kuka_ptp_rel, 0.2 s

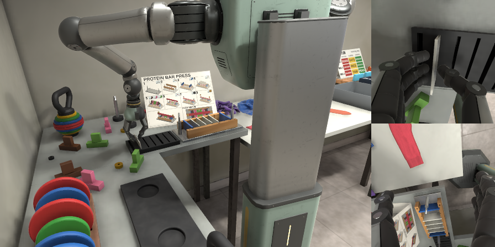R joints 126 55 -131 121 -71 12 -30, 454 -305 261, 1 0 -100, -100 -2 -1, 126, tips 0 -75 145, 23 74 147, 0 74 147, -23 74 147. L joints 90 69 -123 110 -60 -14 -132, 403 409 61, 0 6 -100, 16 -99 -6, 13, tips 0 16 145, 23 -15 147, 0 -14 147, -23 -15 147. Torso joints 903. Base. Camera -644 432 548, 89 -22 -39, -26 -96 -4

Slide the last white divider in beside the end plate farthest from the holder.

L: PTP_REL {A1 -0.42, A2 -0.18, A3 -0.09, A4 -0.39, A5 0.51, A6 -0.09, A7 -0.24}
